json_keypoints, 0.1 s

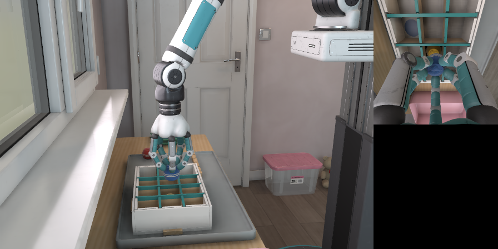R 576 269 883, 0 0 -100, -68 73 0, 29, tips 0 -22 146, 22 -7 146, 13 18 146, -14 19 146, -23 -7 146. Base. Camera 513 1178 1256, 2 -96 -27, -100 -2 -1
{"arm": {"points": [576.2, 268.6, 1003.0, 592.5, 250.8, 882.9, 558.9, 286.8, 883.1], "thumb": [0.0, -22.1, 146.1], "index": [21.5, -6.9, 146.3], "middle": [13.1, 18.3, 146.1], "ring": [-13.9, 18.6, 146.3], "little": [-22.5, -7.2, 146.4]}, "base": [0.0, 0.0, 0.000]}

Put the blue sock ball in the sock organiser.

{"arm": {"points": [621.1, 240.3, 1000.7, 633.0, 227.6, 880.7, 609.3, 252.9, 880.7], "thumb": [0.0, -17.5, 144.4], "index": [14.0, -4.4, 142.8], "middle": [8.7, 12.5, 142.7], "ring": [-10.2, 13.6, 143.3], "little": [-16.3, -5.1, 143.3]}, "base": [-0.1, 0.0, 0.000]}
